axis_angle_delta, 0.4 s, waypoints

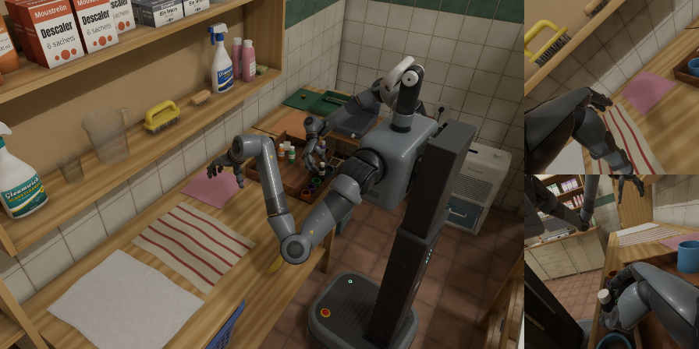R 388 -101 895, -77 15 -62, 18 98 1, 40, tips 17 19 123, 26 75 125, 6 75 125, -13 40 66. L 479 378 1084, 0 0 -100, -100 0 0, 96, tips 17 13 122, 29 -106 123, 6 -107 125, -18 -107 121. Base. Camera -316 1133 1969, 51 -60 -62, -77 -64 0

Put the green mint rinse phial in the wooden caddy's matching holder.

right position: 4.0 -0.4 2.3; rotation: -0.11 -0.99 0.12 12.7; gripper: 4.0; thumb: 0.0 0.0 0.0; index: 0.0 -0.1 0.0; middle: 0.0 -0.1 0.0; ring: 0.0 0.0 0.0
left position: 0.0 0.0 0.0
base: 0.0 0.0 0.0
